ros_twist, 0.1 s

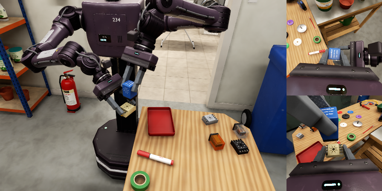R 541 157 159, 41 72 -57, 87 -50 0, 56. L 545 173 251, 50 -28 -82, -49 -87 0, 34. Camera 1090 293 607, -81 -11 -58, -14 99 0

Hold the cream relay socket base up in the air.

right_twist: {linear: {x: 0.000, y: 0.000, z: 0.000}, angular: {x: 0.00, y: 0.00, z: 0.00}}
right_gripper: {position: 0.046}
left_twist: {linear: {x: -0.037, y: 0.162, z: -0.110}, angular: {x: 0.00, y: 0.01, z: 0.42}}
left_gripper: {position: 0.000}
